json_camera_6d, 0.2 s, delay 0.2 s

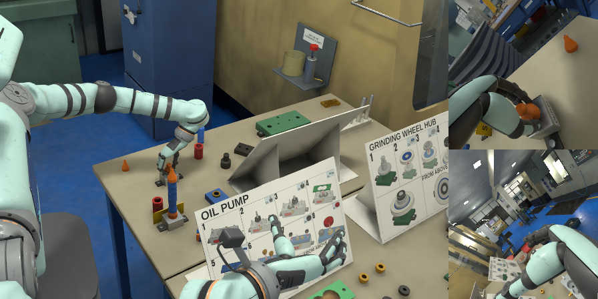R 121 117 637, 23 -51 83, 96 24 -12, 81, tips 13 -10 103, 18 89 104, 3 90 105. L -178 63 1393, -6 81 59, 71 -38 59, 26, tips 14 -19 104, 20 -57 106, 5 -58 105. Base. Camera 1788, 6 -81 -59
{"right": {"position": [0.121, 0.117, 0.637], "rotation": [0.139, -0.829, -0.541, 0.964, 0.238, -0.117], "gripper": 0.081, "thumb": [0.013, -0.010, 0.103], "index": [0.018, 0.089, 0.104], "middle": [0.003, 0.090, 0.105]}, "left": {"position": [-0.178, 0.063, 1.393], "rotation": [-0.701, -0.456, 0.549, 0.710, -0.377, 0.594], "gripper": 0.026, "thumb": [0.014, -0.019, 0.104], "index": [0.020, -0.057, 0.106], "middle": [0.005, -0.058, 0.105]}, "base": [0.000, 0.000, 0.000]}

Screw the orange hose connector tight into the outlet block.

{"right": {"position": [0.120, 0.117, 0.637], "rotation": [0.139, -0.830, -0.541, 0.964, 0.238, -0.118], "gripper": 0.081, "thumb": [0.013, -0.010, 0.103], "index": [0.018, 0.089, 0.104], "middle": [0.003, 0.090, 0.105]}, "left": {"position": [-0.179, 0.062, 1.394], "rotation": [-0.998, -0.020, -0.068, -0.043, -0.587, 0.809], "gripper": 0.031, "thumb": [0.014, -0.018, 0.104], "index": [0.020, -0.060, 0.106], "middle": [0.005, -0.060, 0.105]}, "base": [0.000, 0.000, 0.000]}
